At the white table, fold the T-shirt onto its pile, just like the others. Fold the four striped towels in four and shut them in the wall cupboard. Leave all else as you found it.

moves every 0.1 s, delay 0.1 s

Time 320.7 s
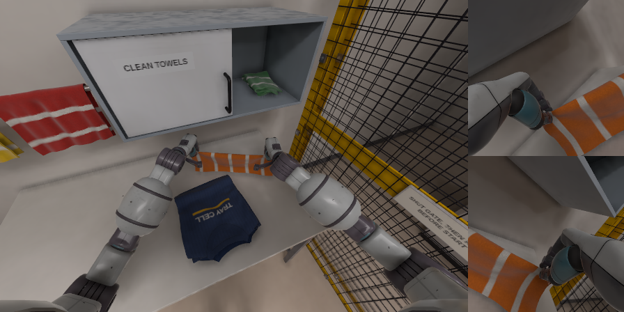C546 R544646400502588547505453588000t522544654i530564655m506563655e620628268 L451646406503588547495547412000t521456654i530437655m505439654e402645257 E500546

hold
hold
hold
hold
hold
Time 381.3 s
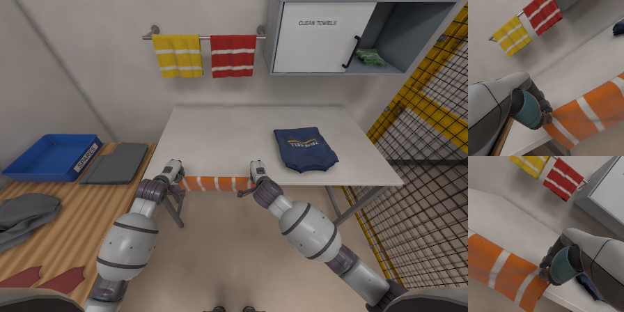C548 R526669378501592538501462592000t523544654i530563655m506561654e606643249 L434669378500592538499538408000t520456654i530438655m507437655e408652224 E500548

R501503528e493500518 L501503528502500500500
R500505527501500500500e492499517 L500504528
R500504528e492498517 L500504529502500500500
R500504529501500500500e492498518 L500504528
R500506528501500500500e492499518 L500507527
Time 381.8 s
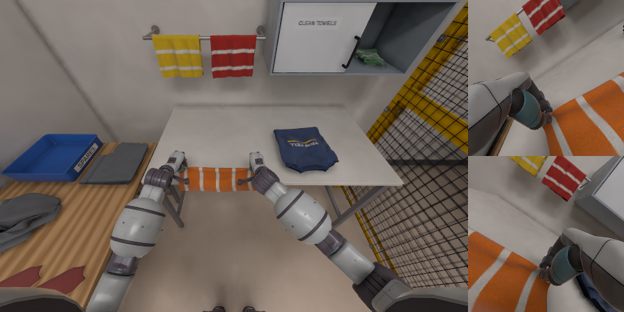C548 R526672395501592540501460592000t523544654i530563655m506561654e602643260 L434672395500591540499540409000t520456654i530438655m507437655e410652237 E500548

R501504528 L500505528
R501504528501499500500 L500504528
R500505528 L500504528501500499500
R500506528501500500500 L500505528
R500505528 L500505528
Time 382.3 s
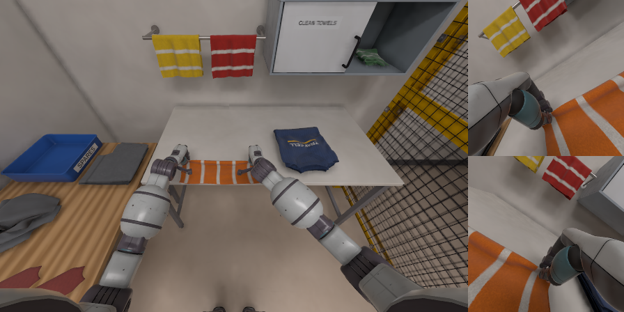C548 R526674408501591541501459591000t523544654i530563655m506561654e596641270 L434674409501591541499541409000t520456654i530438655m507437655e412650251 E500548

R501505528501500500500e491495519 L500506528
R501505526e492494518 L500505527
R501505524501500500500e491495516 L500505524501500500500
R500504518e493496512 L500503518
R500503511 L500503511
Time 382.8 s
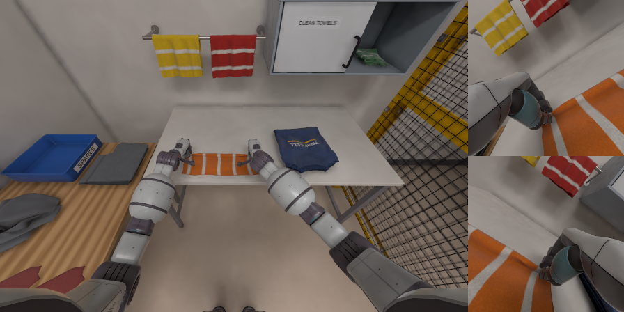C548 R527677422501591542501458591000t523544654i530563655m506562654e591639279 L434677422501591542499542409000t520456654i530438655m507437655e415647263 E500548

R500501505 L500500505
L500500501
hold
hold
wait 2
R500500501
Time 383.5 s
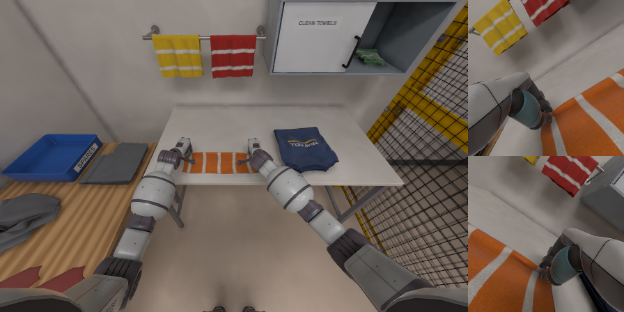C548 R527678423501591542501458591000t523544654i530563655m506562654e590638280 L434678424501591542499542409000t520456654i530438655m507437655e415647265 E500548

hold
hold
R501501500
hold
hold
hold
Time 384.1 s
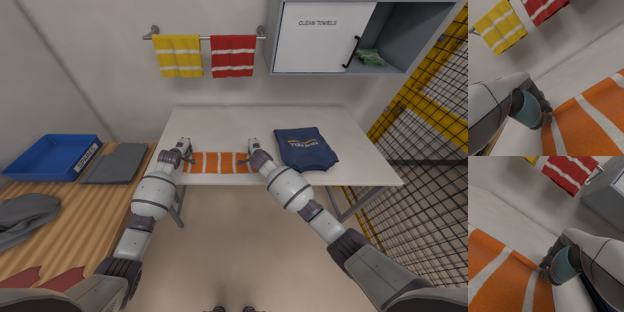C548 R527678423501591542501458591000t523544654i530563655m506562654e590638280 L434677424501591542499542409000t520456654i530438655m507437655e415647265 E500548

R500499502t502529488i499482492m500495496 L500499502t505470488i499517492m499507495
R500498504499500500500t500505496i500504499m499514500 L500498504499500500500t502495497i500494500m498487500
R500496507497500500500t498478500i500529501m499531501 L500496507497500500500t501520499i498470501m499466502
R500495509496500500500t497470500i496533500m500535501 L500494509496500500500t500529500i497469501m500472501
R500493508494500500500t499471500i498524499 L500493508494500500500t501529500i497475499m501484498
R500493505493500500500t500487499i498513498 L500494505493500500500t500514500i498485498m500491498
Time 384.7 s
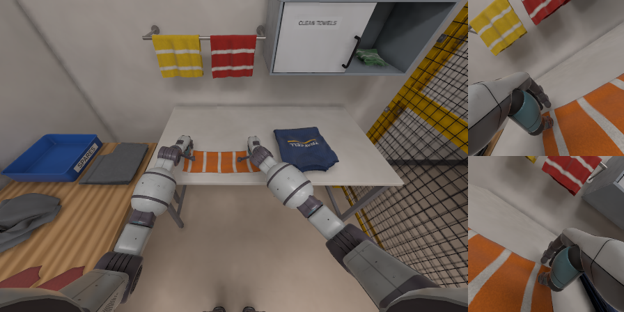C548 R527676426501593538501462593050t521523654i531592656m505595655e590636285 L434676427501593538499538407047t521476654i531410656m506407656e414645270 E500548

R501492503492500500500i499506499 L500492503492500500500t500504500i499493499
R501492502492500500500t500500501 L500492502492500501500m500495500
R500492503492500500500t500501500 L500492503492500500500
R500494503492500500500t500501500 L500494502492500500500
R500496502491500500500 L499495502492500500500
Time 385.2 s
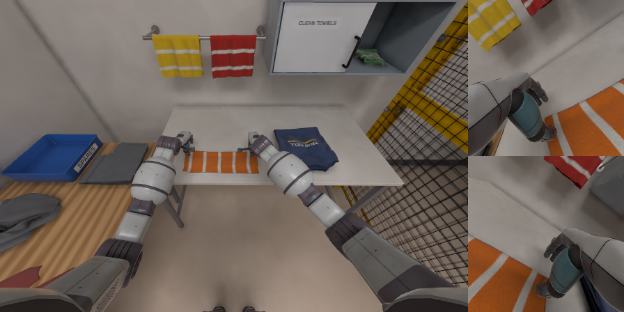C548 R527672427501597524501476597064t521516653i530600654m506600655e590631293 L434672428501597524499524403063t521484653i530400655m506400654e413641279 E500548

R500497501491500500500e500489514 L500497501491500500500
R500498500492500501500 L500498500491500500500
R501499499492500500500 L500499499492500500500
R500500497492500500500 L500500497492500500500
R500499496492500500500 L500500496492500500500
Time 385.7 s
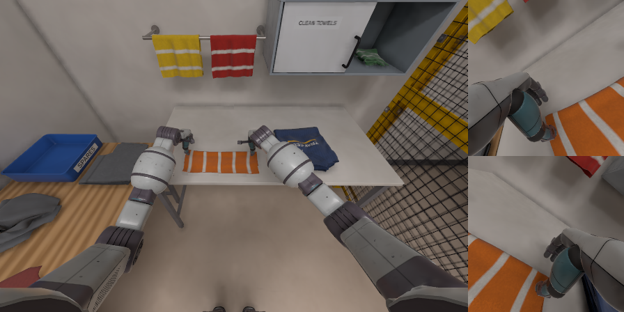C548 R527672427500600509501491600064t521516653i530600654m506600655e589626299 L434671427500600509499509400063t521484653i530400655m506400654e413636285 E500548

R500499495492500500500 L500499496492500500500
R500499495492500500500 L500499495492500500500
R499499496494500500500 L500499496494500500500
L500499497497500500500
R500501498498500500500
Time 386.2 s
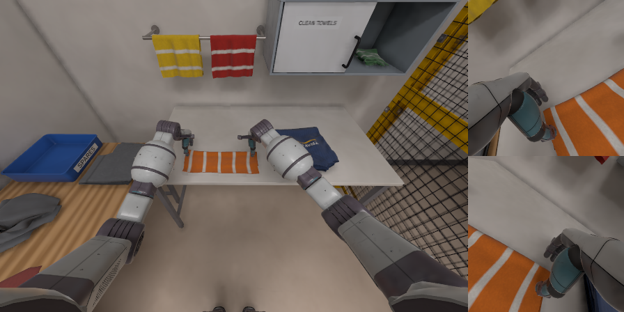C548 R527671424500600497501503600064t521516653i530600654m506600655e588624302 L434671424500600497499497400063t521484653i530400655m506400654e413634289 E500548

hold
R500499500
hold
Rt500502500i500498500m500498499 L500501500t500497500i500502500m500502500
R500502501t500505500i500495500m500495499 L500502501499500500500t500498500i500501500m500501500
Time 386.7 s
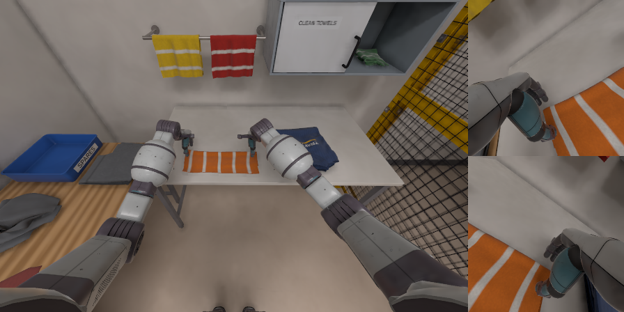C548 R527671423500600495501505600063t521516653i530599654m506600655e587624302 L434671424500600496499496400062t521484653i530401655m506400654e413634289 E500548

R500504502t500508500m500497500 L500504503t500491500i500505500m500503500
R500508503t500501500i500499500m500500501 L501507505t500499500i500501500m500501500
R500510503t500501500i500499500m500500501 L501510507t500497500i500502500m500501500
R500511504499500500500t501511498i500492499m500495499 L501512508t501487498i500509499m500506499
R500511504t500500501i500499500m500498499 L502510508499500500500t500500499i500501500m500501500
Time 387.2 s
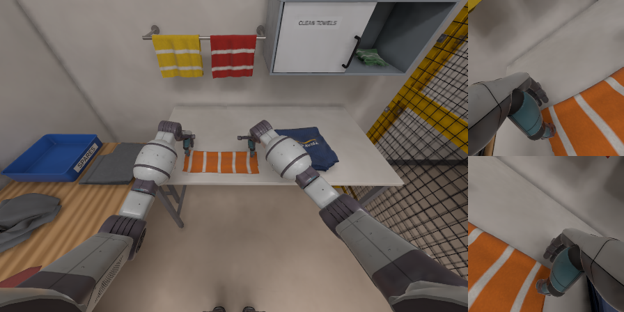C548 R527675425500600494501506600051t522524653i530593654m506596655e586624303 L434675427500600495499495400050t522476653i530406654m506404654e415633292 E500548

R500508503t500497501 L502508505t500504500m500501500
R500506502t499494501 L501505503
L500503501
hold
hold
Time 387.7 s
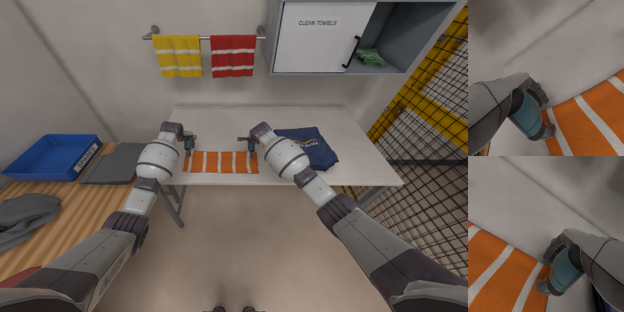C548 R527678426500600494501506600054t521521654i530595654m506595654e584624303 L435678429500600494499494400054t521479653i530405655m506405654e416632293 E500548

hold
R500502500 L500502500
R500503500 L500504500
R500506500 L500507500
R500507500 L500508500
R500506500 L500507500
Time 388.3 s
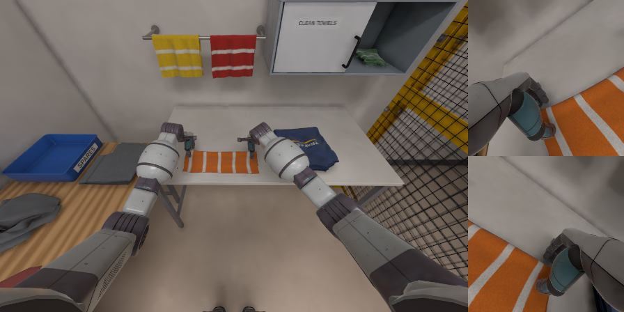C548 R527680426500600494501506600054t521521654i530595654m506595654e584625303 L435680429500600494499494400054t521479653i530405655m506405654e417632293 E500548

R500504500 L500505500
R500503500 L500503500
hold
hold
R500503501t500505500i500497501m500497501 L500503501t500496500i500503500m500503500
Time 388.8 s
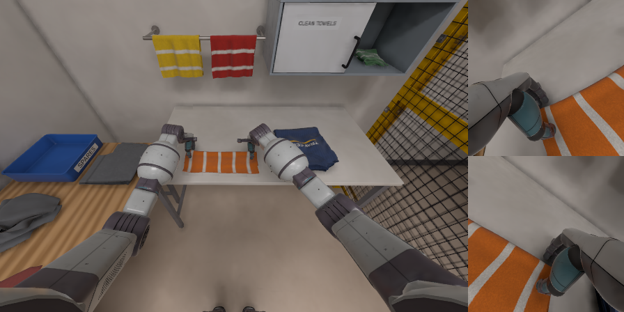C547 R527681427500600494501506600054t521521653i530595654m506595654e583625303 L435681429500600494499494400054t521479653i530405654m506405654e417632294 E500548

R500503502t500507500i500496501m500496501 L500503502t500495500i500505500m500505500
R500503502i500495500m500495500 L500503503t500495500
R501503503t501506500i500493500m500494500 L500503503t500495500i500505500m500505500
R501503503t501505500m500494500 L500503503i500505500m500504500
R500503503t501505500i500494500m500495500 L500503503t500496500i500505500m500504500
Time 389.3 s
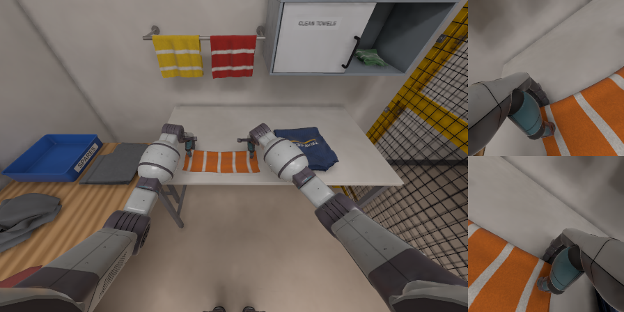C547 R527681428500600494501506600039t521527654i530587655m506587655e583624304 L435681430500600494499494400043t521475653i530411655m506412654e417632295 E500548

R500503503t500505500i500493500m500494500 L500503503t500495500i500505500m500504500
R501503504t500506500i500493500m500495500 L500502503i500505500m500504500
R501503504t500507500i500493500m500495500 L500502503t500495500i500505500m500504500
R501503504t501507500i500493500m500494500 L500503504t500494500i500505500m500504500
Rt501503499i500493499 L499503504t500494500i500505500m500504500
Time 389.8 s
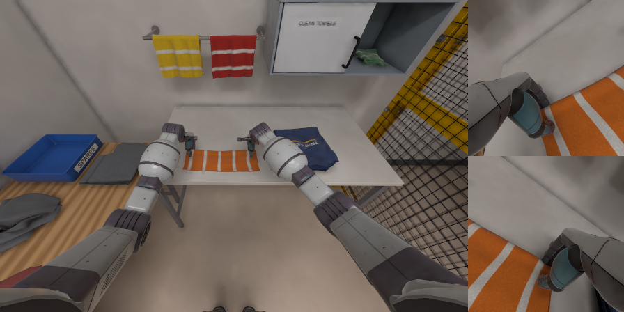C547 R527681429500600494501506600025t521532654i530577655m506578655e582624305 L435681431500600494499494400032t521471654i530418655m506419654e418631296 E500548

R501503504i500493500m500494500 L499502504t500493500i500505500m500504500
Ri500493500m500494500 L500503503t500493499i500505500m500504500
R500503504i500494500m500494500 L500503503t500493499i500505500m500505500
R500503504i500493500m500494500 L500503503t501498499i500505500m500505500
Ri500493500m500494500 L500503504i500506500m500505500
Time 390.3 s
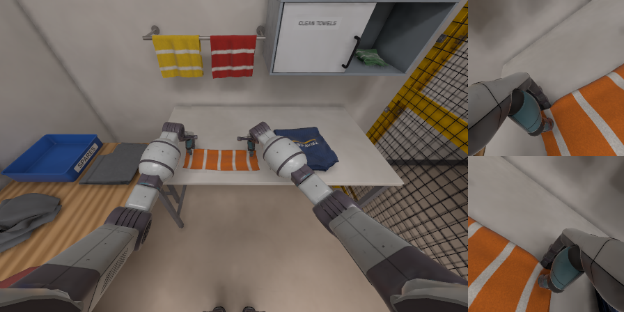C547 R527681430500600494501506600018t521531653i530568656m506570655e581623306 L435681432500600494499494400021t521466653i529425655m506425654e418630297 E500548

R501503503i500492499m500494500 Li500506500m500505500
R501503503m500494499 L500503503i500506500m500505500
Rt500504500m500497499 Li500506500m500505500
R500503501t501516497i499492497m500496498 Li500507499m500505500
Rt503529492i499485493m501493496 Li500507499m500505500
